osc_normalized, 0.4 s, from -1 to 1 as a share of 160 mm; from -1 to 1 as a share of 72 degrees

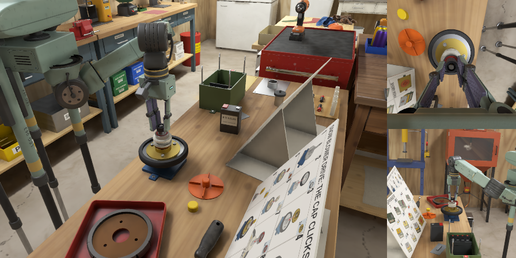R 604 -133 157, 0 0 -100, -97 24 0, 26. Base. Camera 856 -794 570, -20 83 -53, 98 22 -2

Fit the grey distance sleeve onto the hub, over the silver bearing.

[0.002, 0.003, -0.057, 0.000, 0.000, 0.000, 1.00, 0.000, 0.000, 0.000]
